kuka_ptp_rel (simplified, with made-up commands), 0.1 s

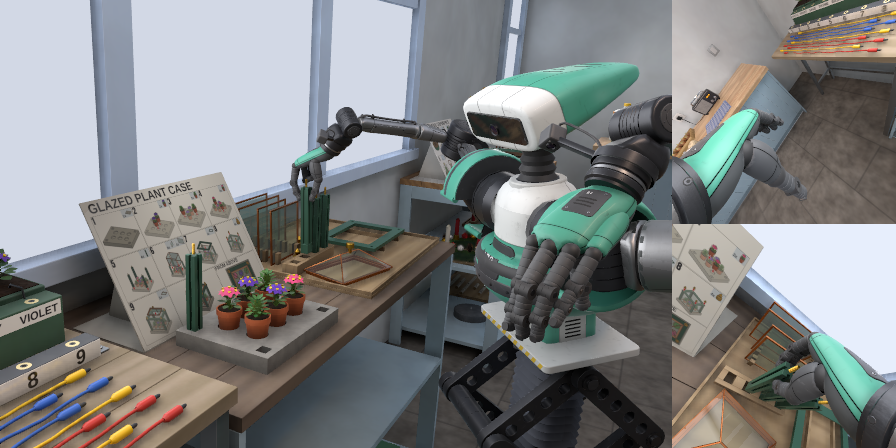R joints 60 111 -38 118 79 -74 54, 413 -498 200, 0 0 -100, 79 -61 0, 17, tips 15 30 124, 23 62 126, 6 62 125, -10 41 57, -22 41 52. L joints 80 129 -37 122 104 -81 28, 300 484 302, 0 1 -100, -91 -42 0, 96, tips 15 12 123, 21 -106 124, 4 -106 125, -13 -107 122, -28 -104 102. Torso joints 218. Base. Camera 648 1028 550, -20 -94 -26, -98 19 5

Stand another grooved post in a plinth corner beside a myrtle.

R: PTP_REL {A1 -0.32, A2 -1.85, A3 2.91, A4 -0.20, A5 0.33, A6 -2.31, A7 -1.01}
R: GRIP(2.2)
